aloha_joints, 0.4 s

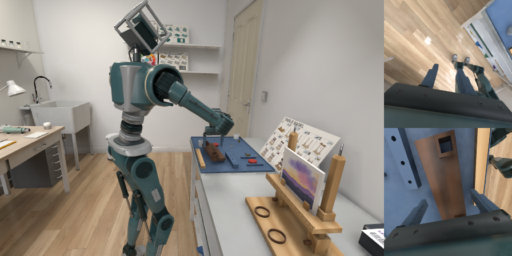R joints 50 33 -67 93 -123 90 171, 456 -153 72, 0 0 -100, -88 48 0, 104. L joints 103 82 -94 128 98 -96 46, 329 333 297, -1 0 -100, 0 -100 0, 46. Torso joints 483. Base. Camera -411 -939 514, 63 73 -28, 76 -65 3
[1.804, 1.438, -1.641, 2.233, 1.702, -1.684, 0.797, 0.42, 0.869, 0.577, -1.164, 1.619, -2.139, 1.573, 2.991, 0.94, 0.483, 0.000, 0.000, 0.000]

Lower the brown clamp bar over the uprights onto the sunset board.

[1.804, 1.438, -1.641, 2.233, 1.702, -1.684, 0.797, 0.42, 0.825, 0.561, -1.188, 1.558, -2.186, 1.495, 2.967, 0.94, 0.483, 0.000, 0.000, 0.000]
